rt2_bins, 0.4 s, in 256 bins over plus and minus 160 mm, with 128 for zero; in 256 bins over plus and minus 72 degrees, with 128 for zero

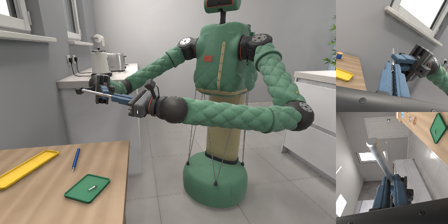R 951 -65 196, 49 87 -2, 13 -10 -99, 9. L 942 -19 190, 35 -93 13, -93 -32 20, 5. Camera 1354 505 348, -77 -56 -31, -59 81 -1

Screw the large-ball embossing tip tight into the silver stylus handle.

0 128 128 128 128 128 128 255 127 128 128 159 51 128 255
